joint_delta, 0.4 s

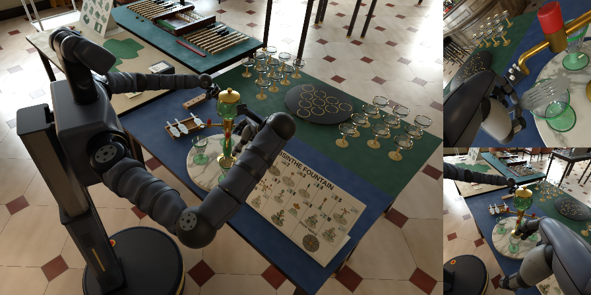R joints 103 69 -77 92 137 -91 -13, 430 -280 522, -42 27 -87, 54 84 0, 80, tips 15 -1 125, 24 94 125, 6 94 125, -10 41 66, -22 39 59. L joints 49 40 -50 73 66 -49 -3, 663 241 159, 2 -13 -99, -91 41 -8, 0, tips 18 -35 106, 19 -55 108, 6 -44 66, -10 -42 60, -22 -40 54. Torso joints 777. Base. Camera 78 -906 1193, 31 65 -70, 91 -42 2

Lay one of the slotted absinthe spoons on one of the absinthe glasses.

R500500500500500500500501t500500500i500500500m500500500r500500500l500500500 L492498504491508512487500t501499500i500502499m500500501r500500501l500500501 B500500500
